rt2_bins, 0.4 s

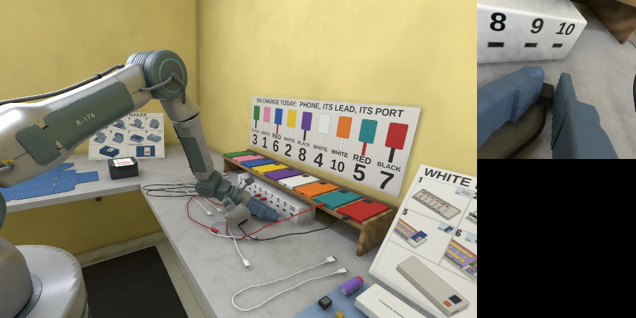R 632 328 19, 86 -28 -42, -24 -96 15, 15. Base. Camera 357 -332 426, 20 94 -28, 98 -20 4

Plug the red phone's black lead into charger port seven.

0 128 128 142 127 127 127 222 128 128 128
